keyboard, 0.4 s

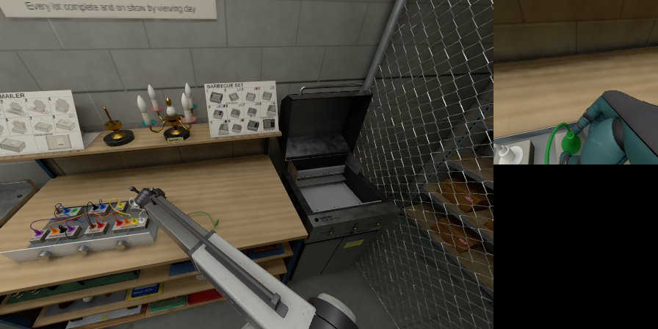R -536 773 665, -57 81 11, 37 13 92, 11, tips 15 26 122, 15 69 123, 7 36 87, -8 32 79, -18 32 70. Base. Camera 825, 0 61 79, 100 0 0

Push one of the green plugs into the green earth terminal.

> d21 r39 s1 x4 thumb 0 2 0 index 0 -2 0
